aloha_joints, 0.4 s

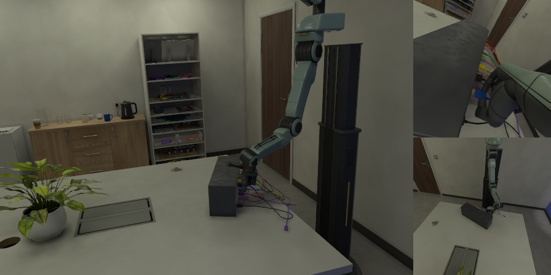R joints -30 16 65 -24 -109 149, 483 114 860, 12 -4 -99, -48 -88 -2, 5, tips 21 39 128, 24 73 131, 8 53 78, -13 50 70. Torso joints 841. Base. Camera 927 1598 1574, -16 -95 -26, -98 18 -5
[-0.521, 0.286, 1.133, -0.420, -1.899, 2.599, 0.04, 0.021, 0.039, 0.128, 0.024, 0.073, 0.131, 0.008, 0.053, 0.078, -0.013, 0.050, 0.070, 0.841, 0.000, 0.000, 0.000]

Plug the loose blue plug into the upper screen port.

[-0.526, 0.313, 1.086, -0.453, -1.907, 2.563, 0.00, 0.023, 0.052, 0.122, 0.026, 0.060, 0.124, 0.008, 0.054, 0.076, -0.013, 0.052, 0.067, 0.841, 0.000, 0.000, 0.000]
